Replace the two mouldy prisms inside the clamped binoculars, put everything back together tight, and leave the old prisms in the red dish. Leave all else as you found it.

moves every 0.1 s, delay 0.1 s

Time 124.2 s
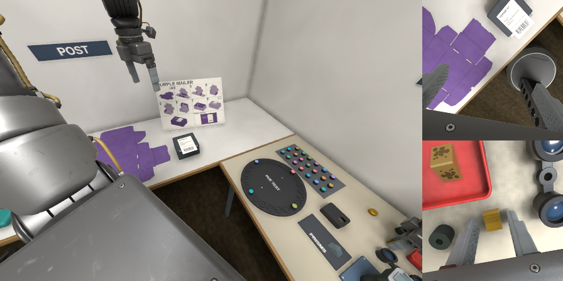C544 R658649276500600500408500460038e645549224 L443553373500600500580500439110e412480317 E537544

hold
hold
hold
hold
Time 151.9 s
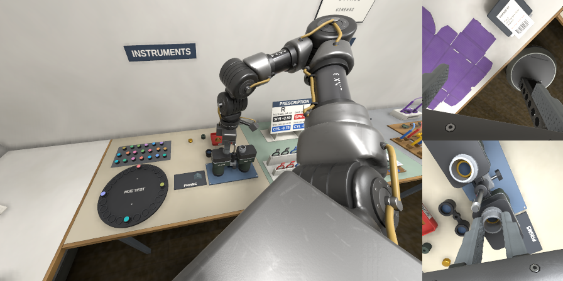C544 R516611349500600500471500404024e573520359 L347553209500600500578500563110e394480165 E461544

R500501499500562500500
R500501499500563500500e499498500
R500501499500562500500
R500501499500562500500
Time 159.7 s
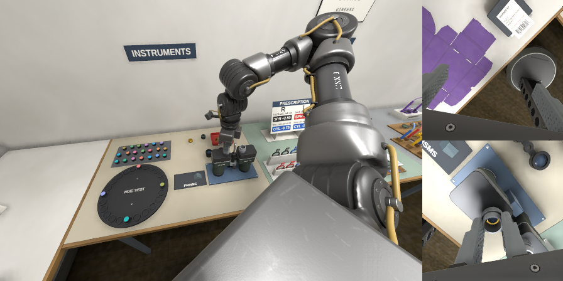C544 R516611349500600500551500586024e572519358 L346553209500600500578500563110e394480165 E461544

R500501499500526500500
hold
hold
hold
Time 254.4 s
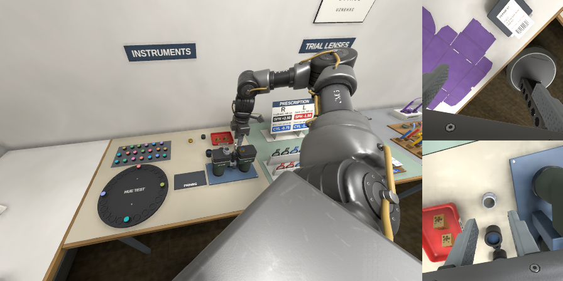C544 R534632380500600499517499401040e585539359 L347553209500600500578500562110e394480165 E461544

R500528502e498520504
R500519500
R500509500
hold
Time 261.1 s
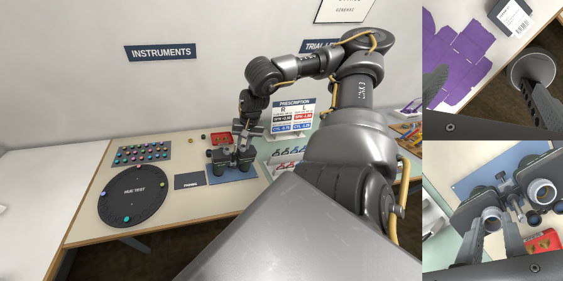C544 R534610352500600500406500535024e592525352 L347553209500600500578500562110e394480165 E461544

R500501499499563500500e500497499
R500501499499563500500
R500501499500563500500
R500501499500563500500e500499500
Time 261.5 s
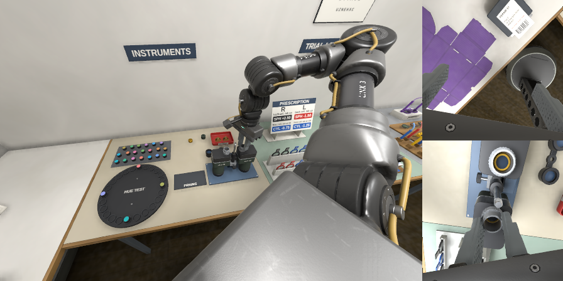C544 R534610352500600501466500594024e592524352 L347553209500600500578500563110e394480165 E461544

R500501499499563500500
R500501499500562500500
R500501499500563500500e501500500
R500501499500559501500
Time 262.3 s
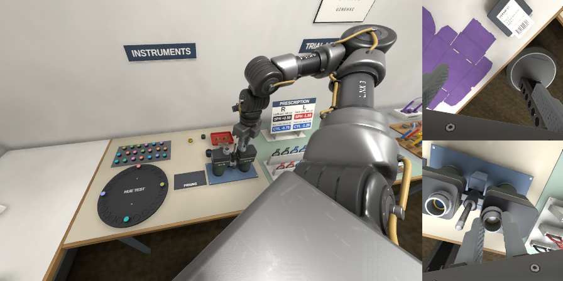C544 R534610352500600500577500563024e592524352 L347553209500600500578500563110e394480165 E461544

hold
hold
R500501500500499500510
R500501500500499500509
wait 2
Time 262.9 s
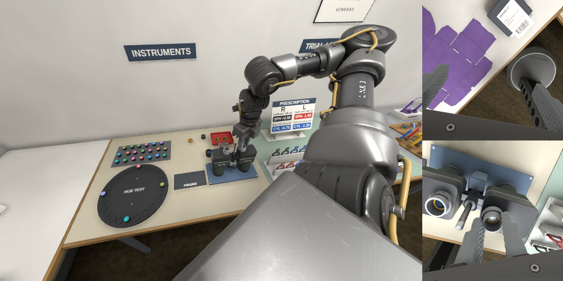C544 R534610352500600500577500564033e592524352 L347553209500600500578500563110e394480165 E461544

R500498500500486500500
R500496500500463500500e501497499
R500496500500444500500e501497499
R500499500500437500500e500499500
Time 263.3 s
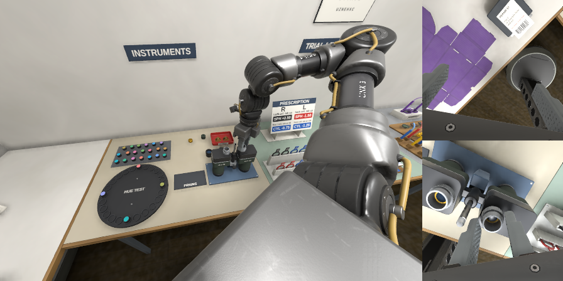C544 R534610352500600500553500585033e592524352 L347553209500600500578500563110e394480165 E461544

R500501500500436500500
R500500500500437500500e501500500
R500497500500437500500
R500494500500436500500
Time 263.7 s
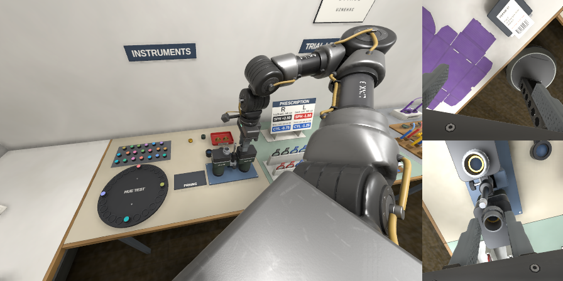C544 R534609352500600500466500594033e592524352 L347553209500600500578500562110e394480165 E461544

R500494500500437500500e501498499
R500497500500436501500e501498498
R500499500500435501500
R500500500500437500500
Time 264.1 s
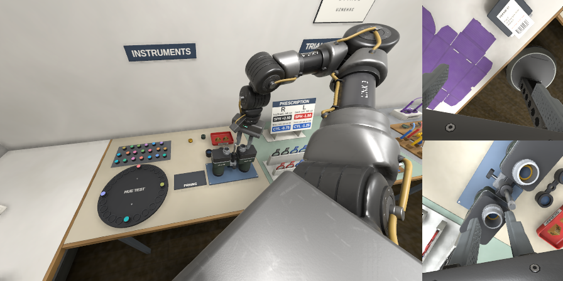C544 R534608352500600500405500532033e593524351 L347553209500600500578500563110e394480165 E461544

R500500500501437500500e499499500
R500501500501436500500
R500500500500436500500
R500500499500437500500e500501500
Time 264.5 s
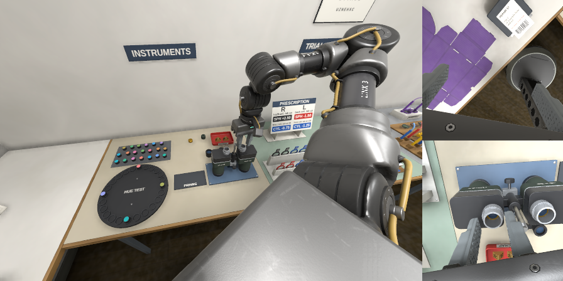C544 R534608352500600501415500447033e592524352 L347553209500600500578500563110e394480165 E461544

R500502500500436500500
R500506500500436500500
R500506500500436500500e500504502
R500503500500436500500e501501501
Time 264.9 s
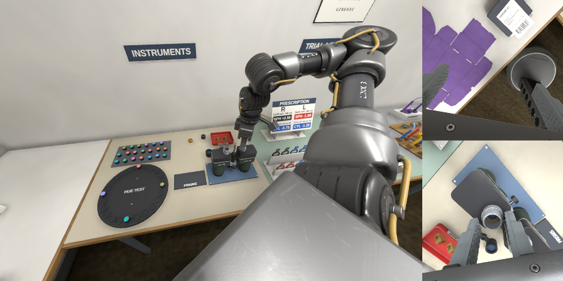C544 R533609352500600500488500401033e592525352 L347553209500600500578500563110e394480165 E461544

R500500500500437500500
R500499500500437500500e501500500
R500500500500440500500
R500502500500446500500
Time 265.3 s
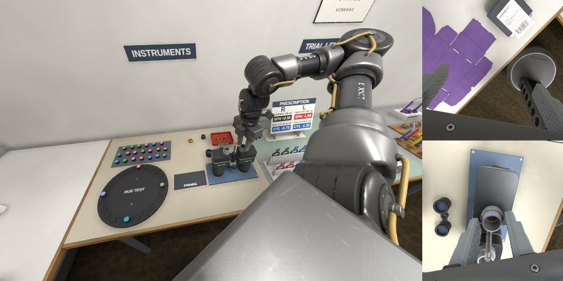C544 R534610352500600500570500428033e592526352 L347553209500600500578500563110e394480165 E461544

R500504500500461500467
R500502500500480500500e501500500
hold
hold
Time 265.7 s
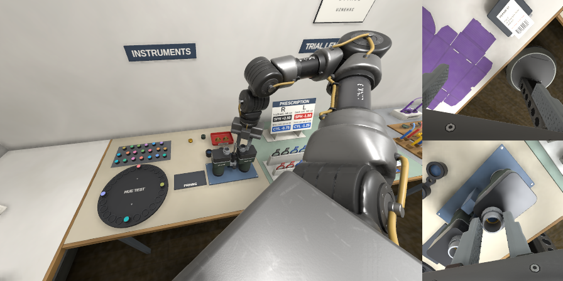C544 R533611352500600500594500466024e592526352 L347553209500600500578500563110e394480165 E461544

hold
hold
R500500500500513500500
R500500500500536500500
R500500500500555500500e501499500
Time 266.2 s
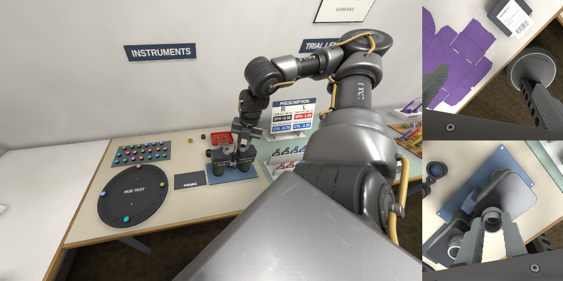C544 R533611352500600500589500455024e592526353 L346553209500600500578500563110e394480165 E461544

R500500500500562500500
R500500500500563500500e500496499
R500500500500563500500
R500500500500563500500
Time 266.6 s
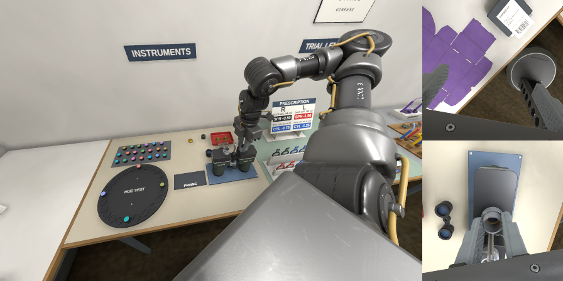C544 R533611352500600500525500403024e592525353 L347553209500600500578500562110e394480165 E461544

R500500500500563500500e501499500
R500500499500562500500
R500500499500562500500
R500500499500562500500e501500500
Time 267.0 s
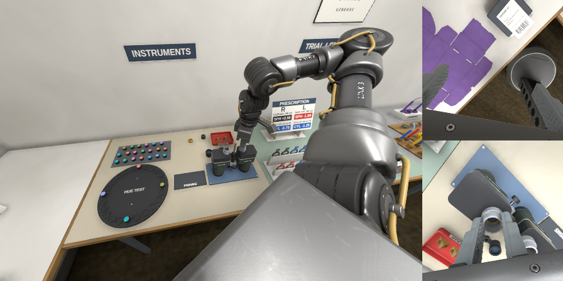C544 R533611352500600500442500419024e592526353 L347553209500600500578500563110e394480165 E461544

R500500499500563500500
R500500499500562500500e501497499
R500500499500562500500
R500500499500562500500e501499500
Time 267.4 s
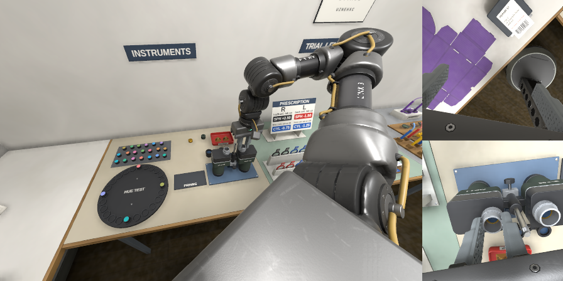C544 R533611352500600500400500492024e592525352 L346553209500600500578500563110e394480165 E461544

R500500499500563500500
R500500499500563500500e501498500
R500500499500562500500
R500500499500563500500e500497499
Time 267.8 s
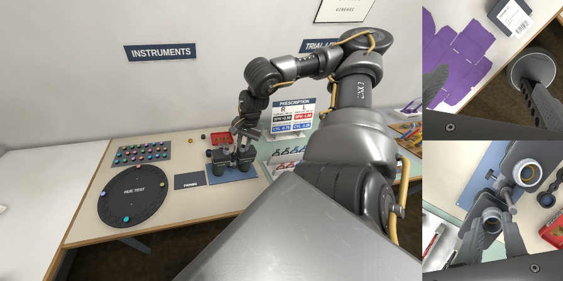C544 R533611352500600500430500571024e591525352 L347553209500600500578500563110e394480165 E461544

R500500499500563500500
R500500499500561500500
R500500499500563500500e501499500
R500500500500563500500
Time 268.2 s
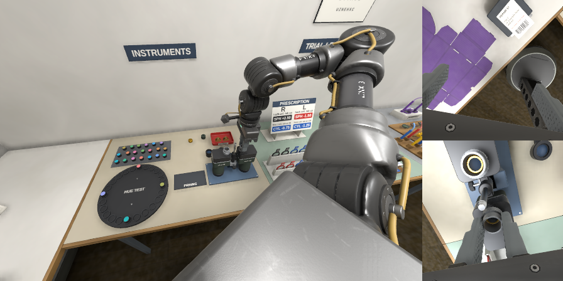C544 R533611352500600500509500600024e592525352 L347553209500600500578500563110e394480165 E461544

R500500500500563500500e500497499
R500500500500550500500
R500500500500525500500
hold
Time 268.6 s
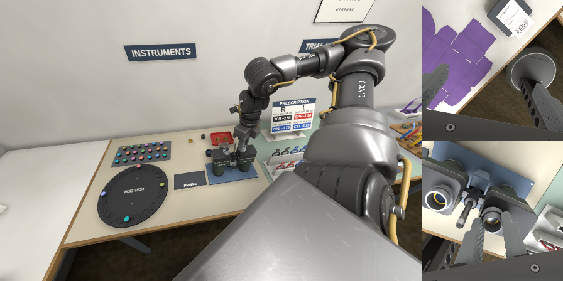C544 R533611352500600500575500566024e591524352 L347553209500600500578500563110e394480165 E461544

hold
R500500500500500500500
R500500500500500500510
R500500500500500500509
hold
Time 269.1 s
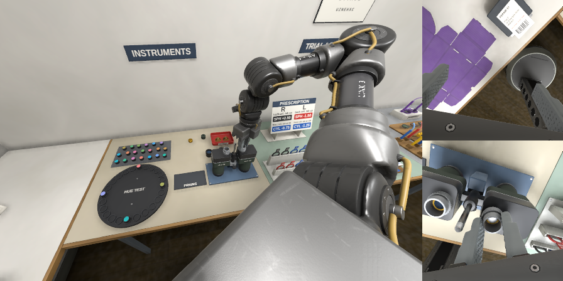C544 R533611352500600500577500564029e591524352 L347553209500600500578500563110e394480165 E461544

hold
R500499500500496500500
R500497499500475500500
R500495500500452500500e502498499
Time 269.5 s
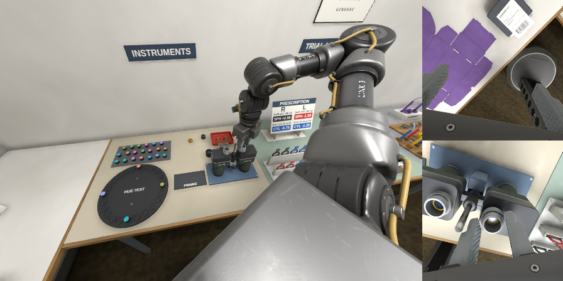C544 R533611352500600500574500568033e592524352 L347553209500600500578500563110e394480165 E461544

R500498500500439500500e501499500
R500501500500438500500
R500501500500436500500e501500500
R500498500500436500500
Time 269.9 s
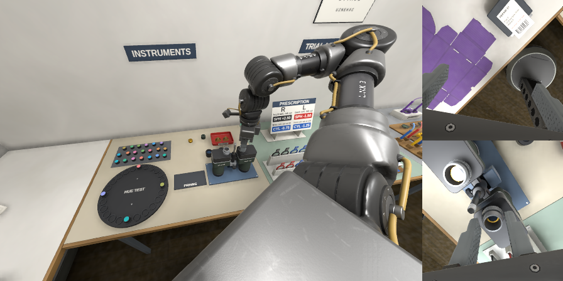C544 R533610352500600500499500600033e592524352 L347553209500600500578500563110e394480165 E461544

R500495500500437500500
R500493499500437500500e502498499
R500495500500436500500e502497499
R500498500500436500500e501499500
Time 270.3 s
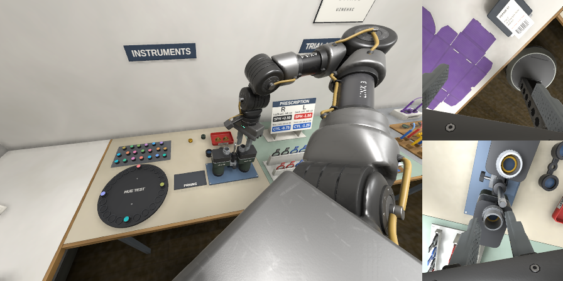C544 R533608352500600500422500562033e592523352 L347553209500600500578500563110e394480165 E461544

R500500500500436500500
R500500500500436500500e501500500
R501500500500436501500
R500499500500436501500
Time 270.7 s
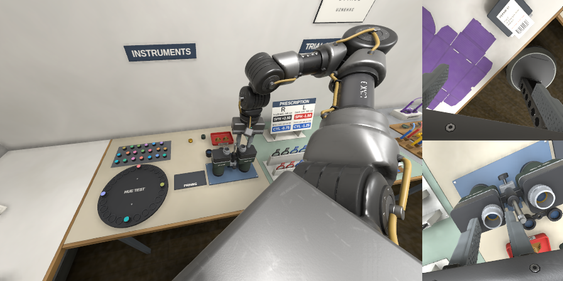C544 R533608352500600500402500478033e592524351 L347553209500600500578500562110e394480165 E461544

R500500500500436500500e500501501
R500501500501436500500
R500505500501437500500e499500501
R500508500500436500500e499501501
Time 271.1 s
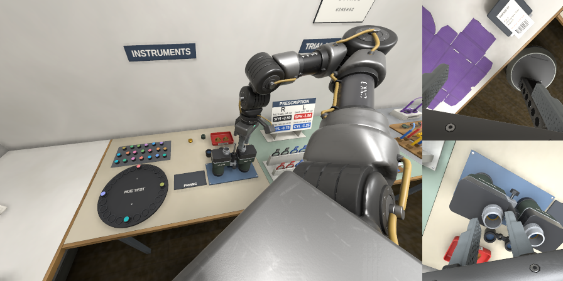C544 R533608352500600500456500410033e592525352 L347553209500600500578500563110e394480165 E461544

R500505500500436500500
R500501500500435500500
R500499500500436500500e501502501
R500500500500437500500
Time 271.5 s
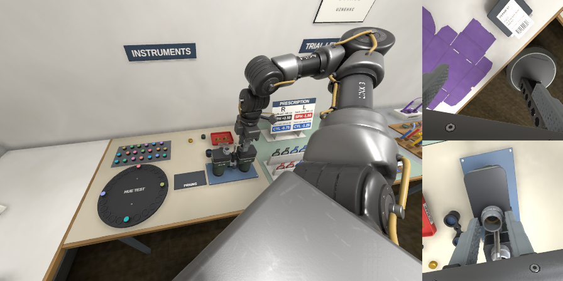C544 R533610352500600500542500409033e592526352 L346553209500600500578500563110e394480165 E461544

R500501500500443500500e500500500
R500503500500452500467
R500503500500472500500
R500501500500488500500
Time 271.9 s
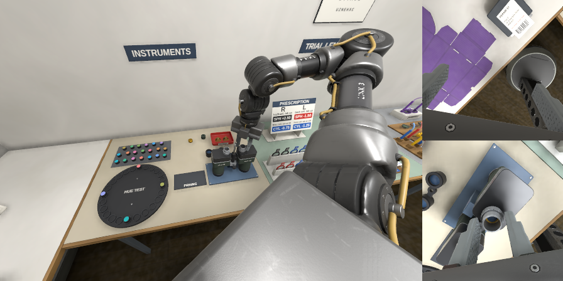C544 R533611352500600500592500462027e592526353 L347553209500600500578500563110e394480165 E461544

hold
R500500500500504500500
R500501500500525500500
R500501500500547500500e500498500
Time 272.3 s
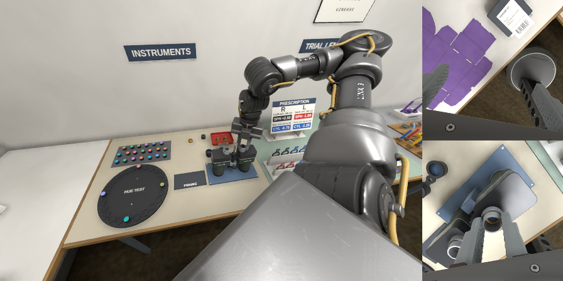C544 R533611352500600500592500461024e592526353 L347553209500600500578500563110e394480165 E461544

R500501500500559500500
R500501500500563500500
R500501500500563500500e501499500
R501501500500562500500
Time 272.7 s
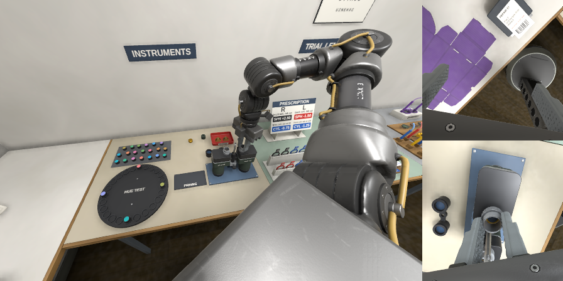C544 R533611352500600500535500406024e592526353 L347553209500600500578500563110e394480165 E461544

R501501500500563500500e500498499
R501501499500562500500
R500501499500563500500
R500501499499563500500e500499500
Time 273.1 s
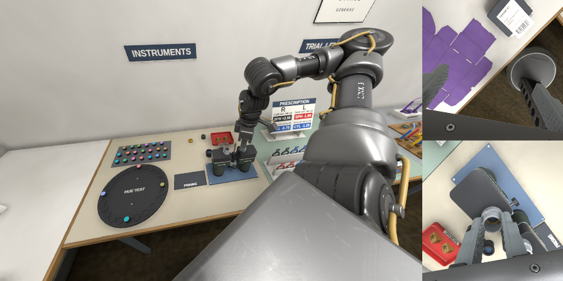C544 R534611352500600501451500413024e592526353 L347553209500600500578500563110e394480165 E461544

R500501499500563500500
R500501499500562500500e500499500
R500501499500562500500
R500501499499562500500e501500500
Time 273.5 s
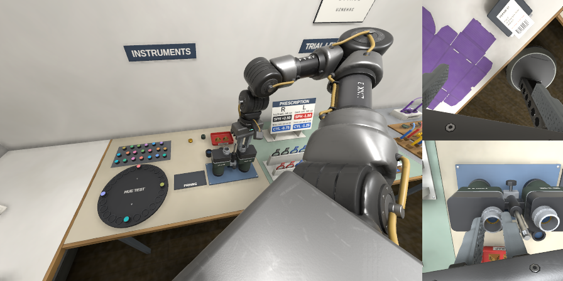C544 R533611352500600501402500481024e592525353 L347553209500600500578500563110e394480165 E461544

R500501499499562501500
R500501499500563500500e501499500
R500501499500563500500e500497499
R500501499500563500500
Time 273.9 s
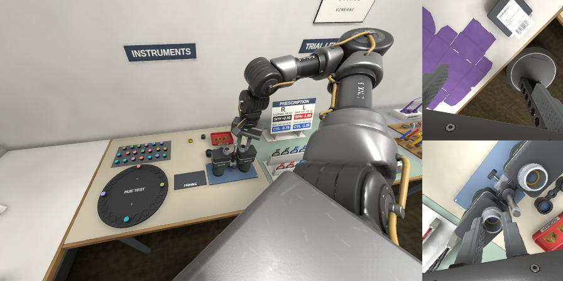C544 R533611352500600500422500563024e592525352 L347553209500600500578500563110e394480165 E461544

R500501499500563500500
R500501499500563500500e500498500
R500501499500562500500
R500501499500563500500
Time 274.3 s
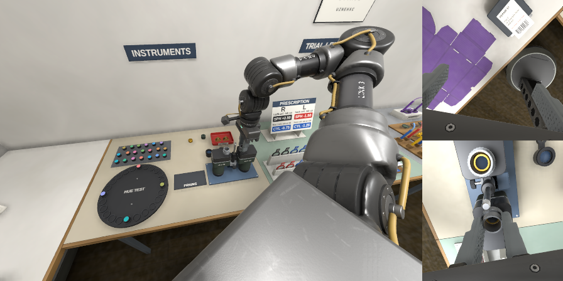C544 R533611352500600500499500600024e591524352 L346553209500600500578500563110e394480165 E461544

R500501500500562500500e501500500
R500501500500558500500
R500501500500538500500
R500501500500516500500
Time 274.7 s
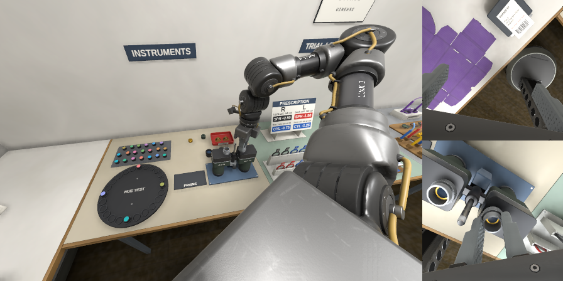C544 R534611352500600500573500569024e592524352 L347553209500600500578500563110e394480165 E461544

hold
hold
R500501500500499500510
R500501500500499500509
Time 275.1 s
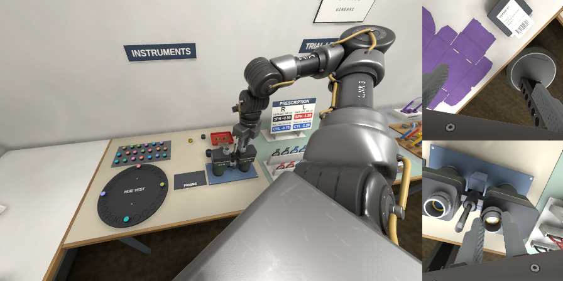C544 R533611352500600500577500564024e592524352 L347553209500600500578500563110e394480165 E461544

hold
hold
R500499500500496500500
R500497500500475500500e501497499
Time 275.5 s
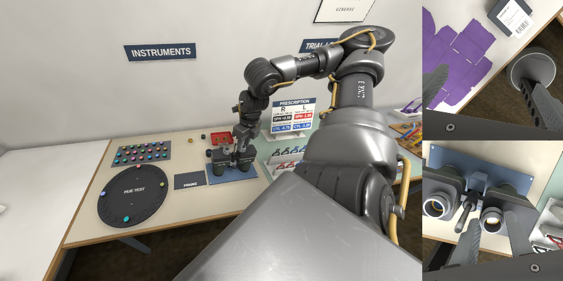C544 R534611352500600500577500564033e591524352 L347553209500600500578500563110e394480165 E461544

R500495500500452500500
R500497500500439500500e501497499
R500501499500437500500
R500501500500436500500
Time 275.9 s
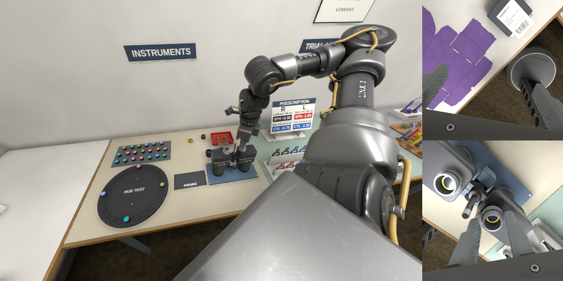C544 R534610352500600500522500598033e592524352 L347553209500600500578500563110e394480165 E461544

R500498500500436500500e501500500
R500494500500436500500
R500492500500437500500
R500494500500437500500e502499499
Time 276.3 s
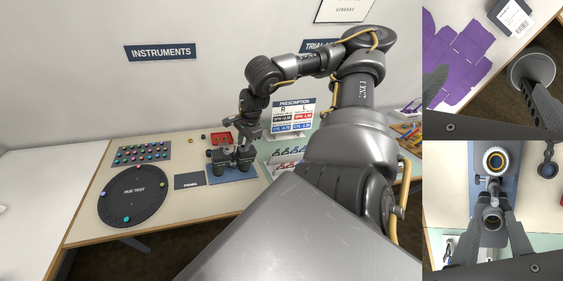C544 R533609352500600500438500578033e592524352 L347553209500600500578500563110e394480165 E461544

R500498500500436500500e501497499
R500500500500435500500
R500500500500436500500
R500500500500437500500e501500500
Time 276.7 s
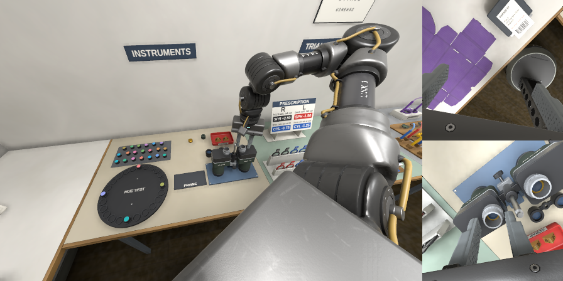C544 R533608352500600500400500500033e592524352 L347553209500600500578500563110e394480165 E461544

R500500500500436501500
R500500500500436501500
R500501500500437500500e500501501
R500505500501436500500
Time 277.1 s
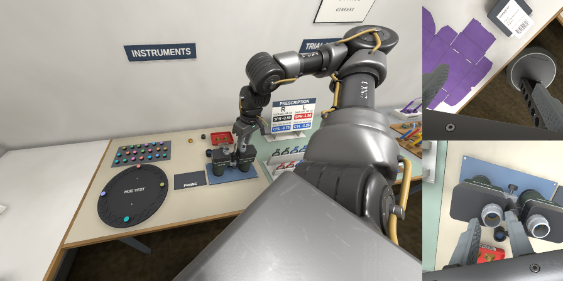C544 R533608352500600500437500422033e592525352 L347553209500600500578500563110e394480165 E461544

R500508500500436500500e499502502
R500506499500436500500e500503501
R500501500500436500500
R501499500500436500500e501500500
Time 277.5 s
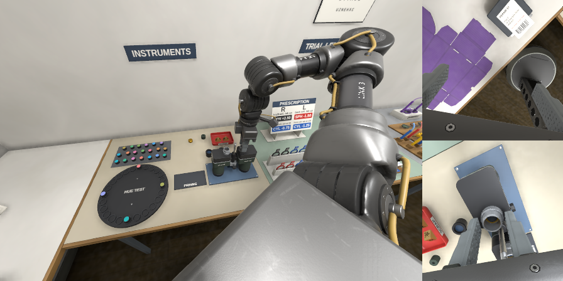C544 R533610352500600500521500402033e592525352 L347553209500600500578500563110e394480165 E461544

R500500500500437500500
R500502500500444501500
R500504500500452500467e500503501
R500503500500471500500e499500500
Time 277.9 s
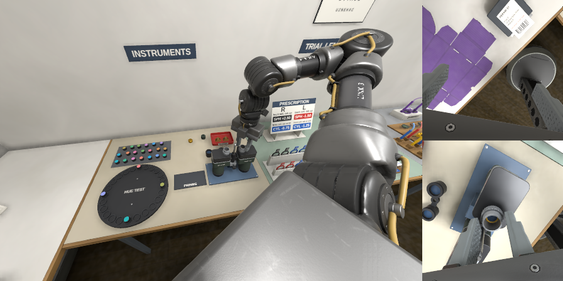C544 R534611352499600500586500450033e592527353 L347553209500600500578500563110e394480165 E461544

R500501500500488500500
hold
R500500500500504500500
R500500500500525500500
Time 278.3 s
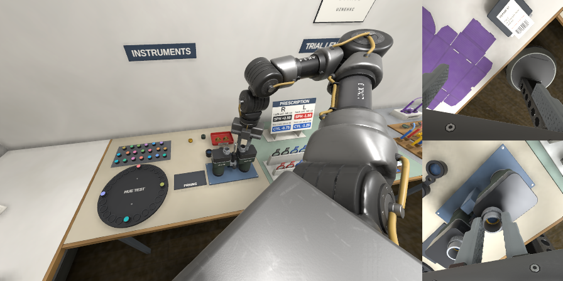C544 R534611352500600500594500466024e592526353 L347553209500600500578500563110e394480165 E461544

R500501500500547500500e500499500
R500501500500560500500
R500501500500561500500
R500501500500563500500e500499500
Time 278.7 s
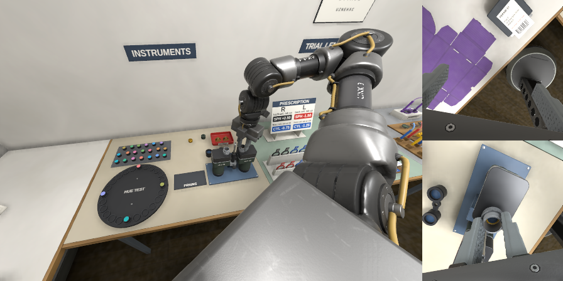C544 R533611352500600500555500416024e592526353 L347553209500600500578500563110e394480165 E461544

R500501500500563500500
R500501499500563500500
R500501499500562500500e500498500
R500501499499563500500
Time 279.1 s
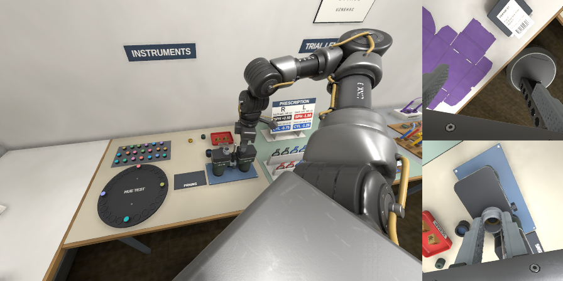C544 R533611352500600500472500404024e592526353 L347553209500600500578500563110e394480165 E461544

R500501499500563500500
R500501499500563500500e501499500
R500501499500563500500
R500501499500563500500
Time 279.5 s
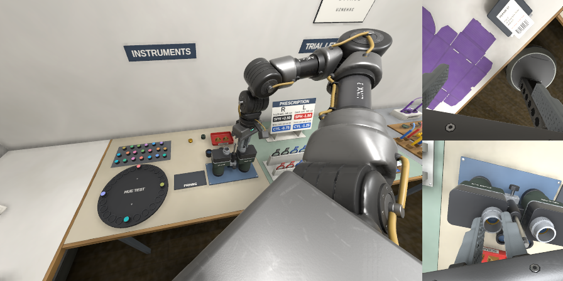C544 R533611352500600500408500461024e591525352 L347553209500600500578500563110e394480165 E461544

R500501499500562500500e501499500
R500501499500562500500
R500501499500562500500e501499500
R500501499500563501500
